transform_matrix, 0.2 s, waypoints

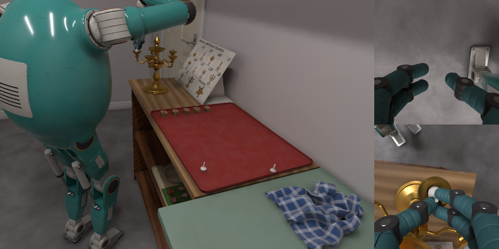R 431 -38 1056, -2 15 -99, 53 84 12, 0, tips 0 -7 145, 12 6 147, -12 2 145. L 131 329 428, 1 0 -100, 0 -100 0, 20, tips 0 19 146, 12 -18 147, -12 -18 147. Base. Camera -640 -818 1314, 81 35 -48, 43 -90 8
right matrix: -0.847 0.532 -0.021 0.431 0.523 0.839 0.152 -0.038 0.098 0.118 -0.988 1.056; gripper: 0.000; thumb: 0.000 -0.007 0.145; index: 0.012 0.006 0.147; middle: -0.012 0.002 0.145
left matrix: 1.000 0.001 0.011 0.131 0.001 -1.000 0.003 0.329 0.011 -0.003 -1.000 0.428; gripper: 0.020; thumb: 0.000 0.019 0.146; index: 0.012 -0.018 0.147; middle: -0.012 -0.018 0.147
base: 0.000 0.000 0.000

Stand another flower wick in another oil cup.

right matrix: -0.846 0.532 -0.019 0.431 0.524 0.838 0.152 -0.038 0.097 0.119 -0.988 1.050; thumb: 0.000 -0.001 0.142; index: 0.012 -0.002 0.143; middle: -0.012 -0.001 0.143
left matrix: 1.000 0.001 0.011 0.131 0.001 -1.000 0.003 0.330 0.011 -0.003 -1.000 0.428; thumb: 0.000 0.019 0.145
